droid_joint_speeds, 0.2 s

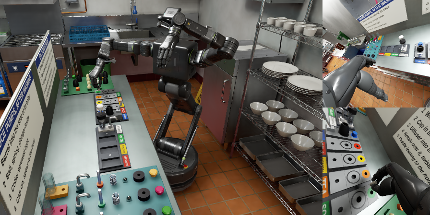R joints 88 84 -83 123 67 -65 44, 423 -358 997, -1 1 -100, 100 0 -1, 4, tips 15 37 124, 24 57 125, 6 55 125, -10 42 58, -22 41 52. L joints 129 43 -83 102 92 -97 60, 437 165 1275, 0 0 -100, -100 0 0, 96, tips 15 12 123, 21 -106 124, 4 -106 125, -13 -107 122, -28 -104 102. Torso joints 304. Base. Camera 1510 761 1705, -75 -43 -50, -50 86 2

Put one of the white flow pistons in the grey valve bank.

[0.07, -0.79, -0.02, -0.38, -0.17, -0.24, 0.37, 1.00, 0.005, 0.009, 0.000, 0.000, 0.000, 0.000, 0.000, 0.000, 0.000, 0.000, 0.000, 0.000, 0.000, 0.000, 0.000, 0.00, 0.00, 0.00, 0.00, 0.00, 0.00, 0.00, 0.00, 0.000, 0.000, 0.000, 0.000, 0.000, 0.000, 0.000, 0.000, 0.000, 0.000, 0.000, 0.000, 0.000, 0.000, 0.000, -0.001, 0.000, 0.000, 0.00]
